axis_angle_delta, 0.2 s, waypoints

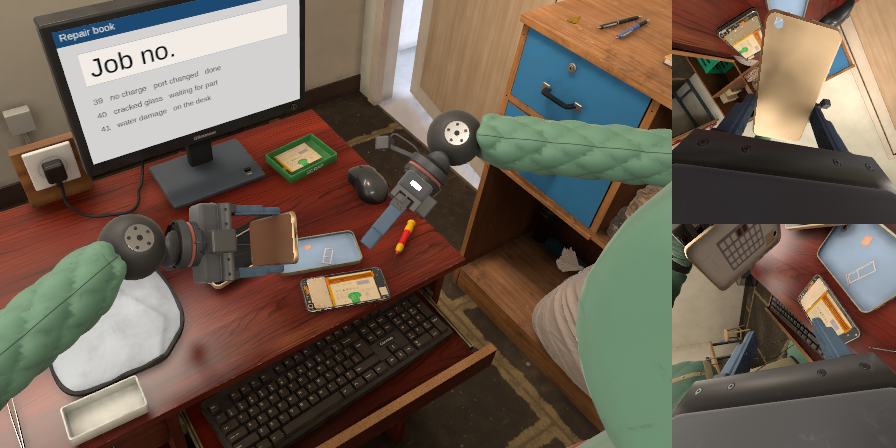R 610 -208 126, -11 79 -60, 56 -45 -70, 76. L 661 -59 154, -11 -94 -33, 69 -31 65, 76. Base. Camera 95 211 824, 58 -40 -71, -53 -85 4

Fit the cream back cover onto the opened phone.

right position: -0.7 -2.5 -1.8; rotation: -0.33 -0.87 0.38 17.3; gripper: 7.3
left position: 0.5 -3.0 -0.9; rotation: 0.98 0.03 -0.21 17.1; gripper: 7.4
base: 0.0 0.0 0.0
